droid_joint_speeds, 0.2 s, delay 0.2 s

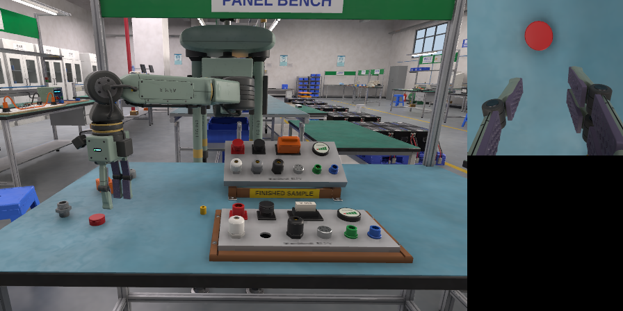R joints -11 99 90 69 82 93 43, 799 -251 69, 0 0 -100, -98 20 0, 49. Torso joints 598. Base. Camera 1429 16 336, -97 1 -26, 1 100 1

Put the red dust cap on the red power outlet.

[0.13, -0.05, 0.05, -0.09, 0.03, -0.05, -0.03, 0.59, 0.000, 0.000, 0.000, 0.00]
